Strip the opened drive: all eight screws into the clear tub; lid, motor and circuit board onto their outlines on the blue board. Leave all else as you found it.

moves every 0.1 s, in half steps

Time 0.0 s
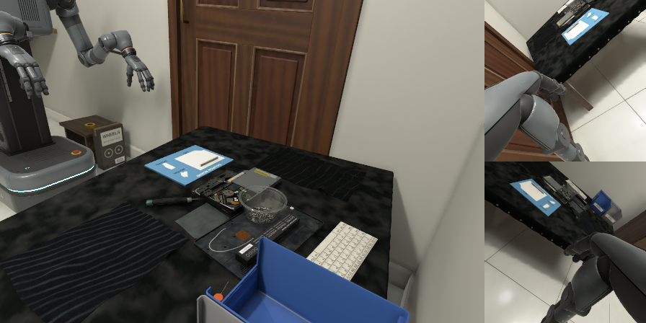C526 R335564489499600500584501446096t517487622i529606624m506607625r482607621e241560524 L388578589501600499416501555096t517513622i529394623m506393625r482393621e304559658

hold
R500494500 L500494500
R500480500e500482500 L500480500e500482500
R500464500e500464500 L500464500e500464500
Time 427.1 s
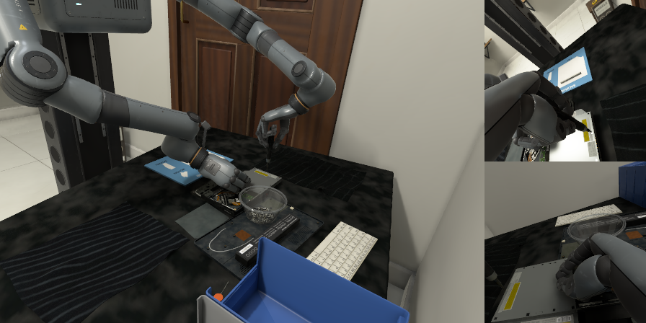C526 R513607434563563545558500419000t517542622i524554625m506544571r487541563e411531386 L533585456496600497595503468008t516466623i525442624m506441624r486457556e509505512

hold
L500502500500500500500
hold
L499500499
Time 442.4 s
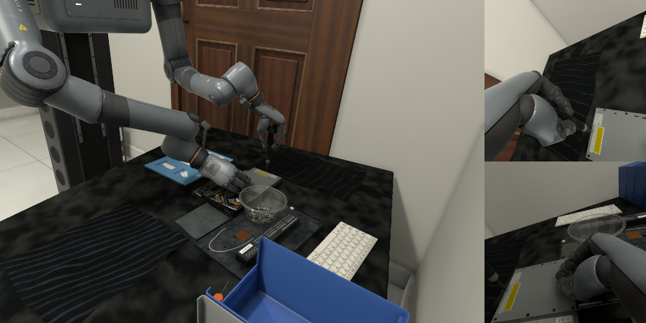C526 R513607434563563545558500419000t517542623i524554625m506544571r487541563e411531386 L532584454501600505403502476008t517466623i525442624m506441624r486457556e452544517

R501502499 L503502500504410499500e550498432
L504496501503430500500
L503492500501476501500
L500492497503544503500
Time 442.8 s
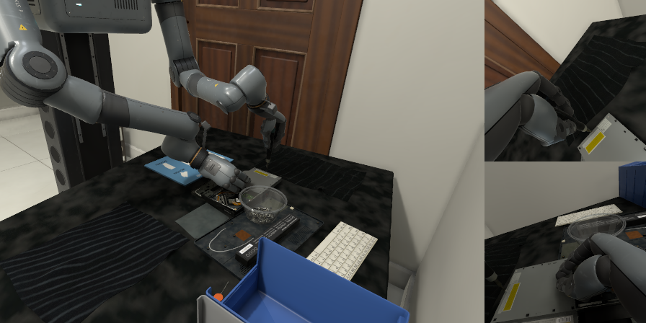C526 R513607434563563545558500419000t517542623i524554625m506544571r487541563e410531386 L532584454498600505424502435008t517466623i525442624m506441624r486457556e459544506

Rt499501500 L501496499501592504500
R500502503 L501498499500610506500
L501498499499614504500
R500502500 L500498497499614504500e531452617
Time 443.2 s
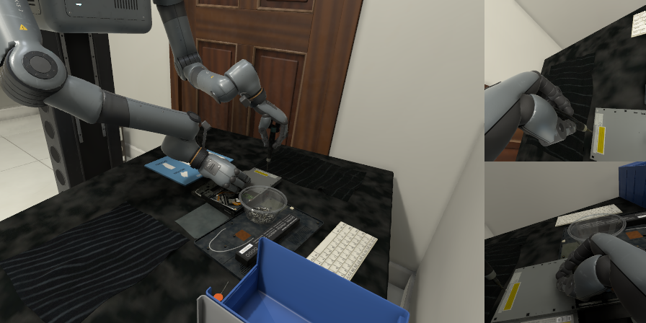C526 R513607435563563545558500419000t517543623i524554625m506544571r487541563e411531386 L533583454500600507400500503008t517466623i525442624m506441624r486457556e460540528

L499498499497614506500
L499498501496612504500
L501496504493610504500e579402586
L504496504493600504500
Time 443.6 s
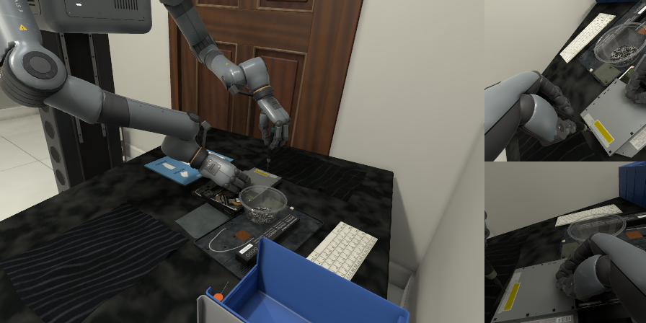C526 R513607434563563545558500419000t517542623i524554625m506544571r487541563e411531386 L532584454503600505436498577008t517466623i525442624m506441624r486457556e473524549

L507496504494592503500
L504496499496588504500
L499494493496586504500
L497496494496588504500
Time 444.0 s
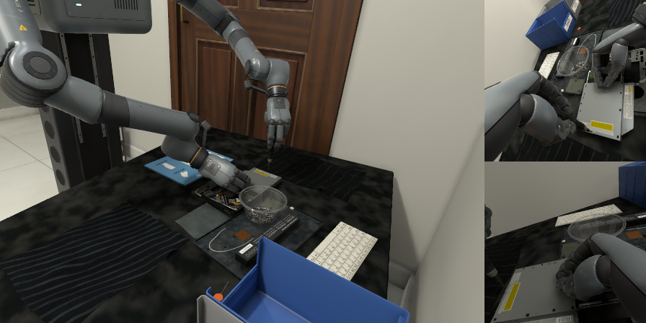C526 R513607434563563545558500419000t517542623i524554625m506544571r487541563e410531386 L532584454502600501497499600008t517466623i525442624m506441624r486457556e492504550

L497498497496592504500
Rt499501499 L499498501496596504500
L501498504494602506500t504465483
L506498506494610506500
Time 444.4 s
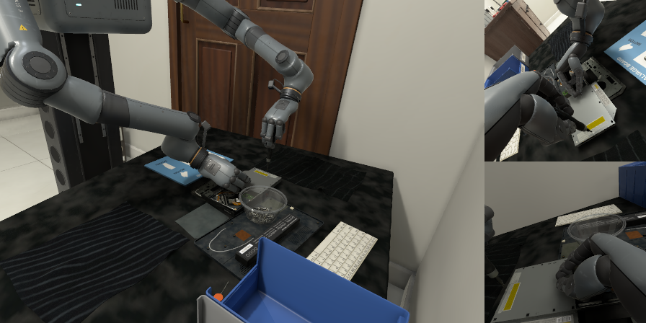C526 R513607434563563545558500419000t517542622i524554625m506544571r487541563e410531386 L532584455500600498563502577008t517466623i525442624m506441624r486457556e501505538

L506498503494614503500
L503500500496612501500e536502401
L501500501497612500500e533490406
Rt499501500 L501498501497602500500
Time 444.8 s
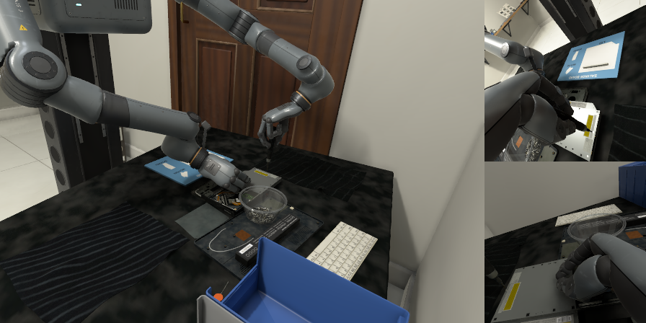C526 R513607434563563545558500419000t517542622i524554625m506544571r487541563e410531386 L533585455496600496599504514008t517466623i525442624m506441624r486457556e508506518

L500502500499574499500
L499504501497542497500
L500504503499518499500
hold
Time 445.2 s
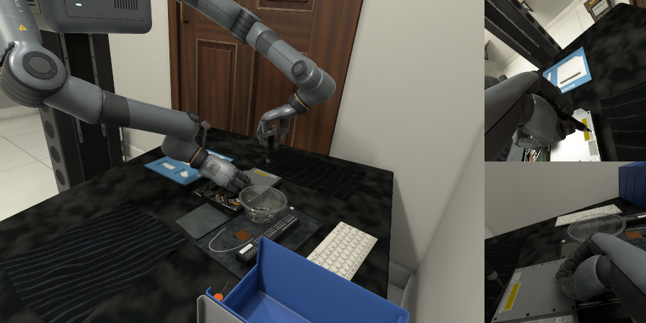C526 R513607434563563545558500419000t517542623i524554625m506544571r487541563e410531386 L533585456496600496594503467008t517466623i525442624m506441624r486457556e509505512

L500502500
hold
L500500497
L500500497
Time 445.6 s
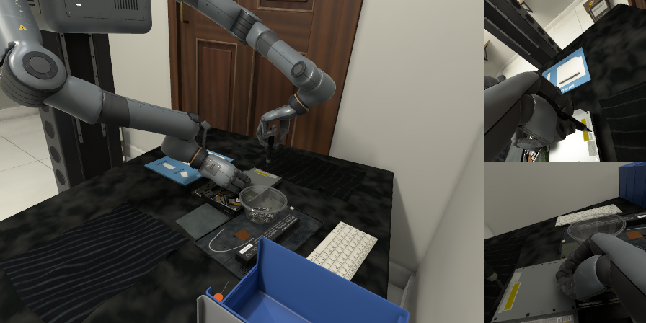C526 R513607434563563545558500419000t517542623i524554625m506544571r487541563e411531386 L533585456496600496594503467008t517466623i525442624m506441624r486457556e509506512

hold
hold
hold
L500498500
L500496500
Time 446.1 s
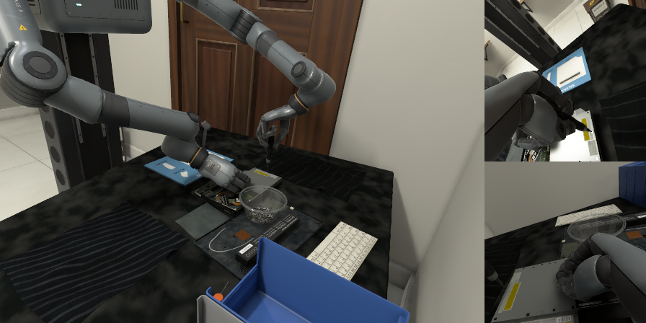C526 R513607434563563545558500419000t517542623i524554625m506544571r487541563e411531386 L533585456496600496594503467008t517466623i525442624m506441624r486457556e509506512

L500498500
L500502500
hold
hold
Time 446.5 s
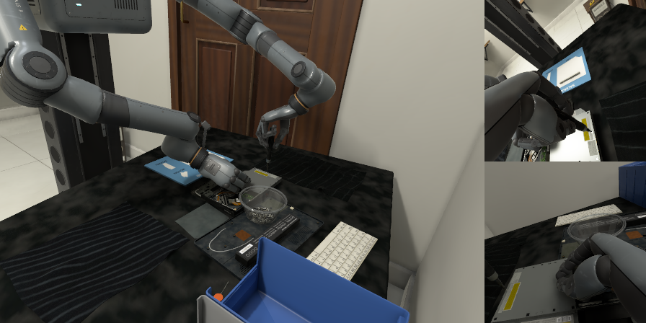C526 R513607434563563545558500419000t517542623i524554625m506544571r487541563e411531386 L533585456496600496594503467008t517466623i525442624m506441624r486457556e509506512

hold
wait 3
L499496499
L499498499
L500502500
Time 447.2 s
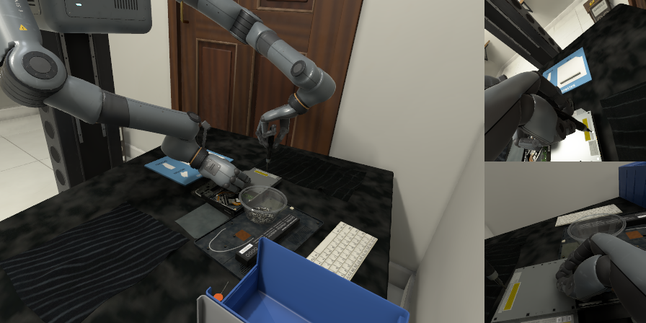C526 R513607434563563545558500419000t517542623i524554625m506544571r487541563e411531386 L533585456496600496594503467008t517466623i525442624m506441624r486457556e509506512

L501504501
hold
hold
hold
L500498497
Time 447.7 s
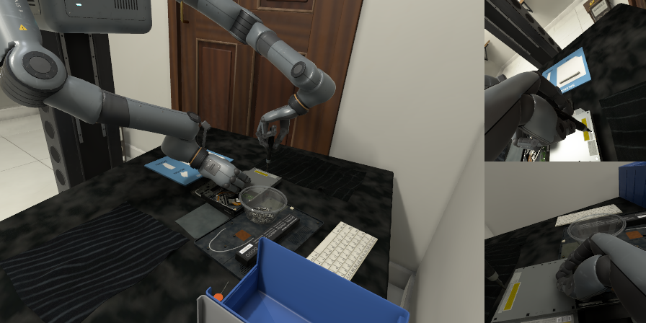C526 R513607434563563545558500419000t517542623i524554625m506544571r487541563e411531386 L533585456496600496594503467008t517466623i525442624m506441624r486457556e509506512

L500496497
L500498500
L500502500
hold
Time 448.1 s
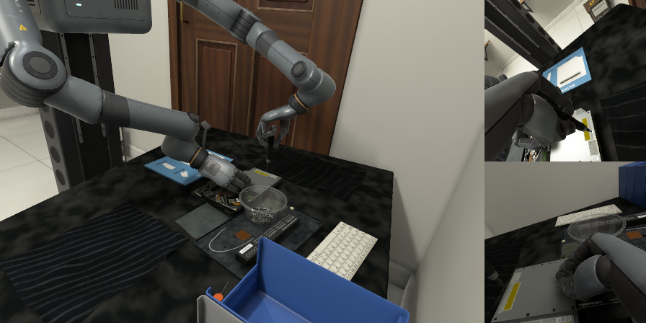C526 R513607434563563545558500419000t517542623i524554625m506544571r487541563e411531386 L533585455496600496594503467008t517466623i525442624m506441624r486457556e509506511

hold
hold
hold
hold
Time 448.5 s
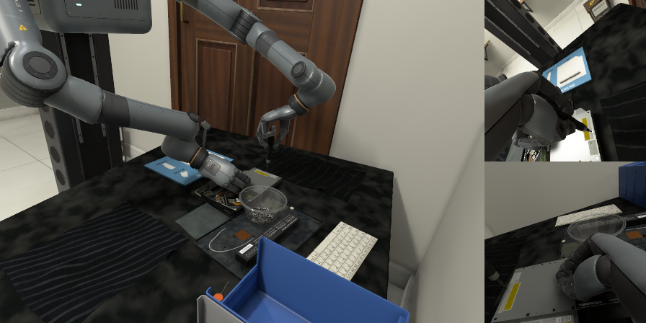C526 R513607434563563545558500419000t517542623i524554625m506544571r487541563e411531386 L533585455496600496594503467008t517466623i525442624m506441624r486457556e509506511

hold
hold
hold
L501498501
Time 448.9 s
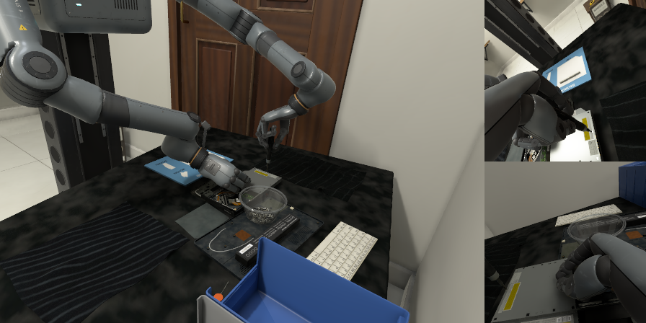C526 R513607434563563545558500419000t517542623i524554625m506544571r487541563e411531386 L533585455496600496594503467008t517466623i525442624m506441624r486457556e509506511

L501496501
L500498500
L500502500
L500504500
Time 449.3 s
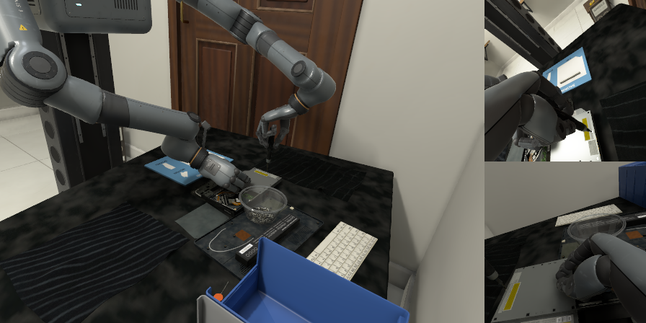C526 R513607434563563545558500419000t517542623i524554625m506544571r487541563e411531386 L533585456496600496594503467008t517466623i525442624m506441624r486457556e509506511

Ri500498500
hold
hold
hold
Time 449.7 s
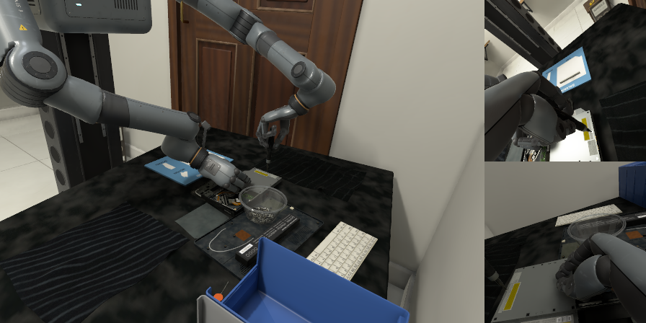C526 R513607434563563545558500419000t517542623i524554626m506544571r487541563e411531386 L533585456496600496594503467008t517466623i525442624m506441624r486457556e509506511

hold
hold
hold
hold
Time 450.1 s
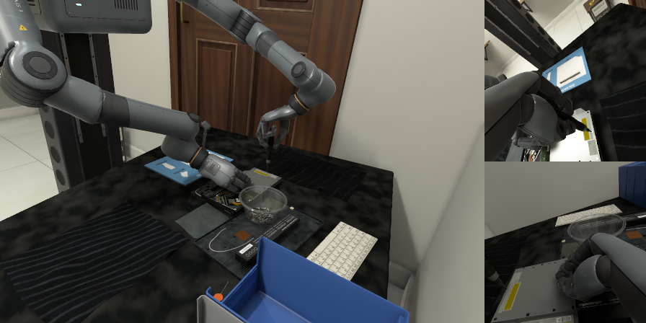C526 R513607434563563545558500419000t517542623i524554626m506544571r487541563e411531386 L533585456496600496594503467008t517466623i525442624m506441624r486457556e509506511

Ri500497499 L500502500
L499504501499500499500
hold
hold
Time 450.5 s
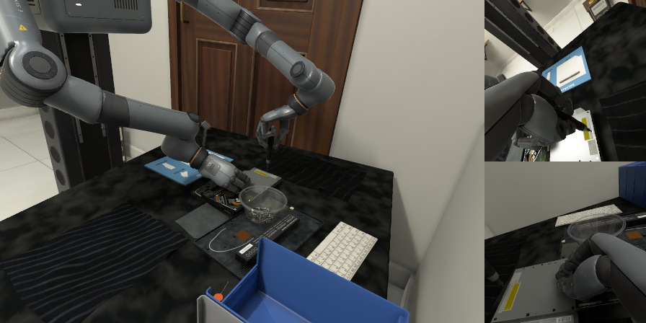C526 R513607434563563545558500419000t517542623i524553625m506544571r487541563e411531386 L533586456496600495594502467008t517466623i525442624m506441624r486457556e509506512

L501502501
hold
L501502501500498500500
L499502501500482500500
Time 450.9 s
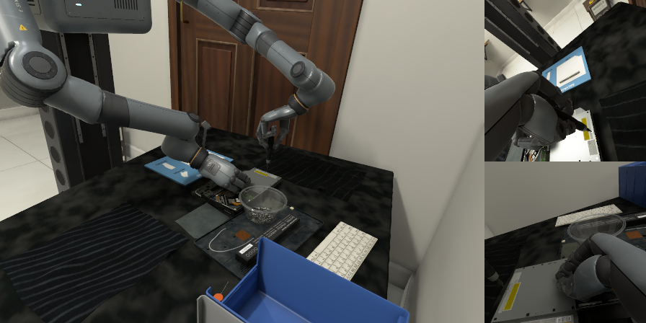C526 R513607434563563545558500419000t517542623i524553625m506544571r487541563e411531386 L533586456496600495594502467008t517466623i525442624m506441624r486457556e509506512

Ri500498499 L497502503500458500500
L497502503500426500500e491498555
L497502503500398500500
L496500501500388500500
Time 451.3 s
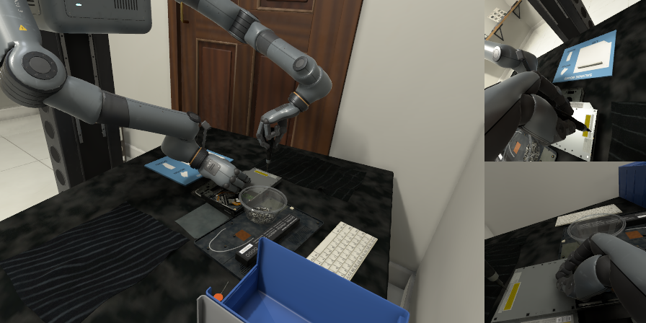C526 R513607434563563545558500419000t517542623i524554625m506544571r487541563e410531386 L532586456499600494598502519008t516466623i525442624m506441624r486457556e507506523

L494500503500386500500
L494500497500390500500
L496500496500394500500e463474584
L496502496499402499500
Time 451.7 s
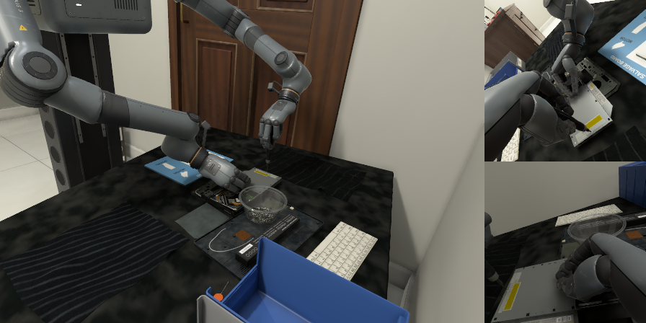C526 R513607435563563545558500419000t517542623i524554625m506544571r487541563e411531386 L531585456503600496553501585008t516466623i525442624m506441624r486457556e499503543

L496502496500414497500
L497500497499426499500
L500502497499432499500e462516530
L503502500499434499500
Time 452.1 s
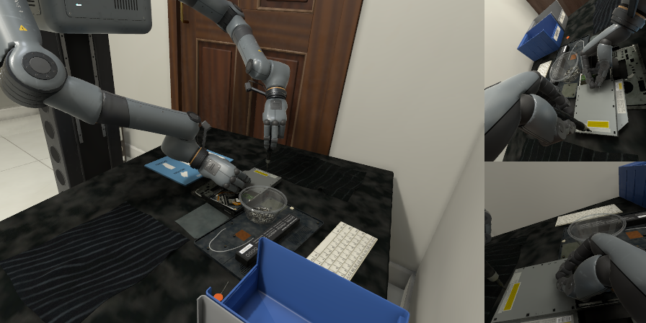C526 R513607434563563545558500419000t517542623i524554625m506544571r487541563e411531386 L531585455506600499497502600008t516466623i524442624m506441624r486457556e492501552

L501500501499430499500
L503502500499426499500e409598501
L501502499501418499500
L500502500503416497500
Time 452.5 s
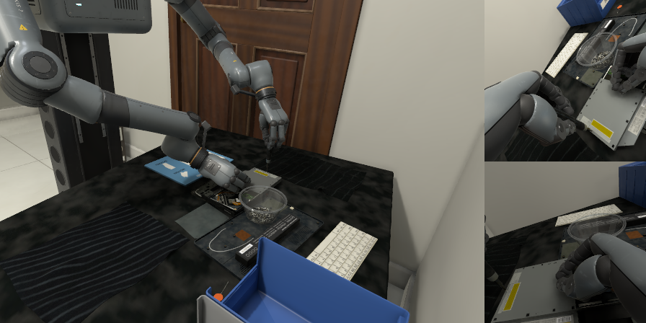C526 R513607435563563545558500419000t517542623i524554625m506544571r487541563e411531386 L531585455505600501445502584008t516466623i524442624m506441624r486457556e475519553

L500502497501416496500
L500502497501418499500
L501502499501418499500
L503502497501416499500
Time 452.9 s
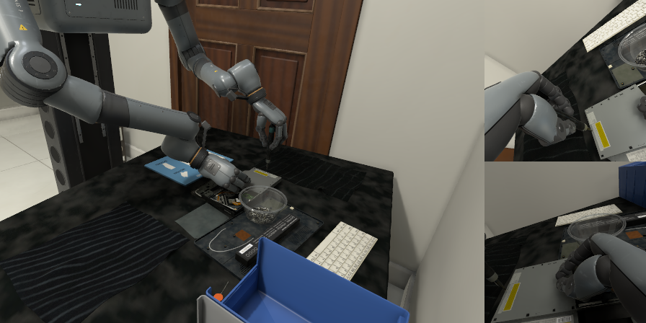C526 R513607435563563545558500419000t517542623i524554625m506544571r487541563e411531386 L532584455504600503410502543008t516466623i524442624m506441624r486457556e459536539

Ri500497499 L501502496501418499500e475542411
L500504497504420499500
L501504499504420499500
L501504499503418500500e503514408
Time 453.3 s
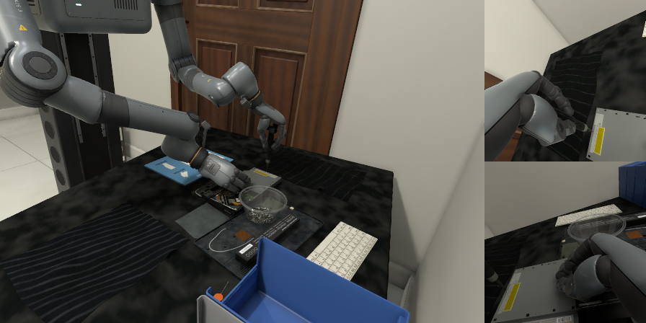C526 R513607435563563545558500419000t517542623i524553625m506544571r487541563e411531386 L532584454501600505403502476008t516466623i524442624m506441624r486457556e454544519

L501504499503420500500e523504422
L501498499503432500500
L501492501503448500500
L503486500501470499500
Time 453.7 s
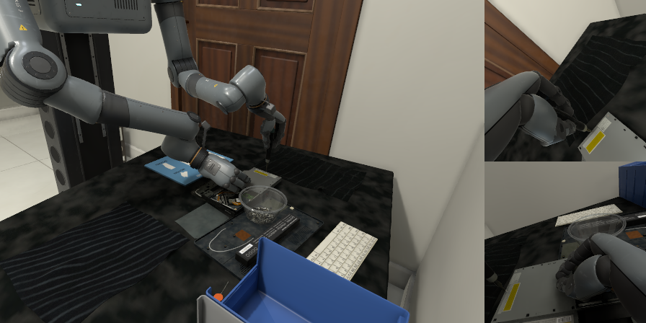C526 R513607434563563545558500419000t517542623i524553625m506544571r487541563e410531386 L532584454498600506427502432008t516466623i525442624m506441624r486457556e458544504

L504482499500488500500
L503488500
hold
hold
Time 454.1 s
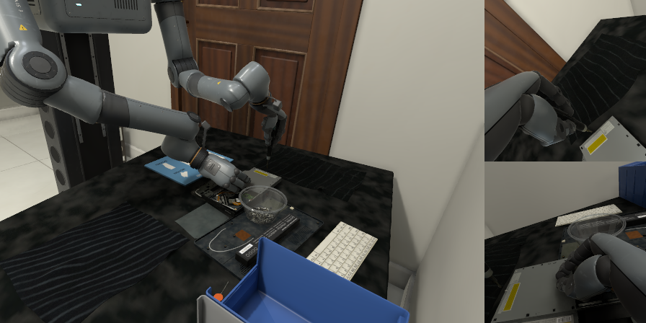C526 R513607434563563545558500419000t517542623i524553625m506544571r487541563e410531386 L533581454498600505430502428008t516466623i524442624m506441624r486457556e458544502

hold
hold
hold
hold
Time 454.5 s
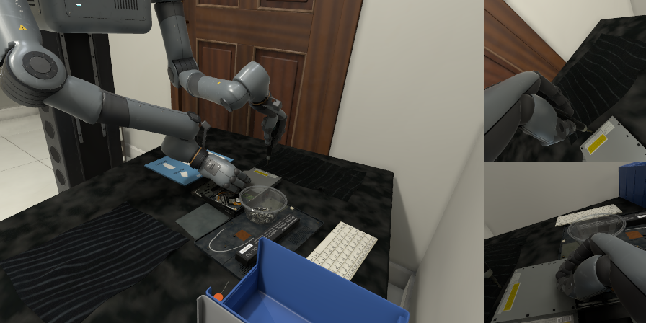C526 R513607434563563545558500419000t517542623i524553625m506544571r487541563e411531386 L533581454498600506430502428008t516466623i524442624m506441624r486457556e458544502

hold
hold
hold
hold
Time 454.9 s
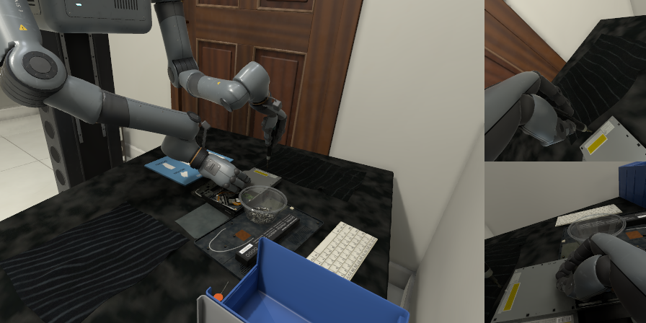C526 R513607434563563545558500419000t517542623i524553625m506544571r487541563e411531386 L533581454498600506430502428008t516466623i524442624m506441624r486457556e458544502

L500500497501548504500e505500552
L500500494501594507500
L497500497501610507500
L499500496500612508500e515474616
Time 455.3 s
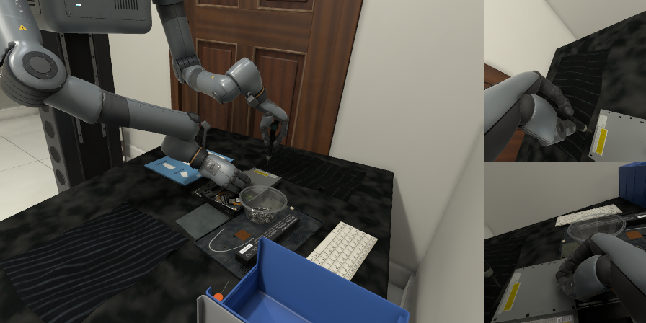C526 R513607434563563545558500419000t517542623i524553625m506544571r487541563e410531386 L533582454498600509401499485008t516466623i524442624m506441624r486457556e459543518

L500500497499614507500
L501500499496614507500
L499500501494612506500i499519492m500519490e548430603
L499500504494612506500
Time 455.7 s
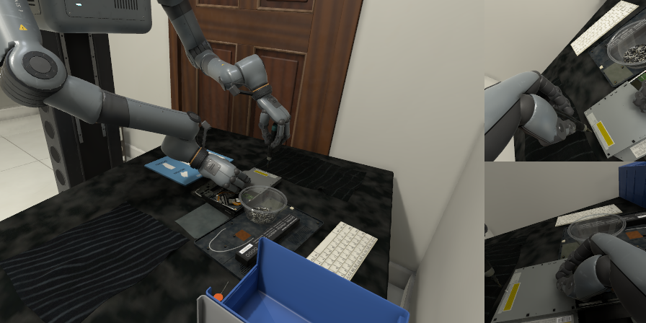C526 R513607434563563545558500419000t517542623i524553625m506544571r487541563e411531386 L533582453501600509417496556008t516466623i525442624m506441624r486457556e467532541

L503500506494604506500
L507498507493594504500
L506498503493592504500
L499498493494592506500e582426491
